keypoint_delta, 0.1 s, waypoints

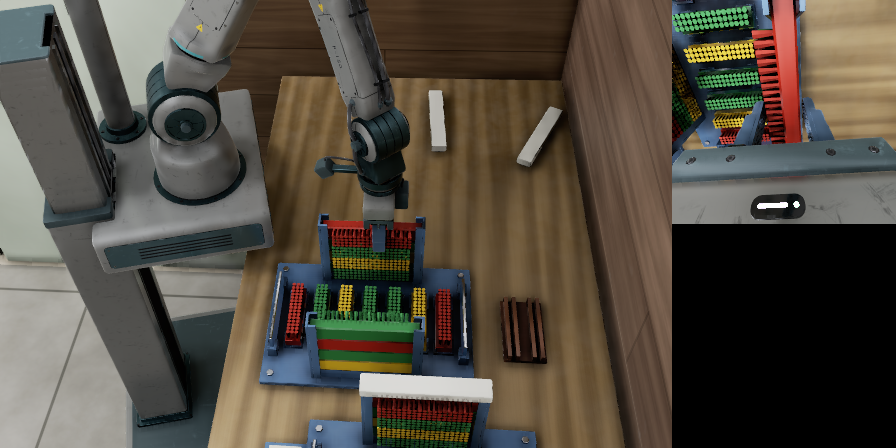R 31 989 845, 0 100 0, 8 0 100, 42. Base. Camera 1928, -3 75 66, 100 4 0

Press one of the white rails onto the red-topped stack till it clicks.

R500464502501500495500500504 B500500500
